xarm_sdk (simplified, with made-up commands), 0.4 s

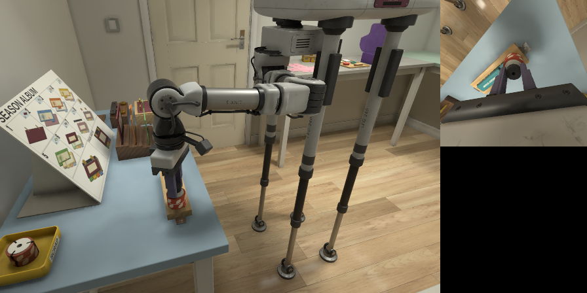R 685 388 72, 0 -1 -100, 50 87 0, 28. Base. Camera 732 882 460, -27 -83 -49, -95 31 -1
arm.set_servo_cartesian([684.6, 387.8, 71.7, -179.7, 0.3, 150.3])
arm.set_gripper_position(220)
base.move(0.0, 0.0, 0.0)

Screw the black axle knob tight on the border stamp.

arm.set_servo_cartesian([684.5, 387.8, 71.8, -179.8, 0.6, 115.0])
arm.set_gripper_position(0)
base.move(-0.1, 0.1, 0.0)
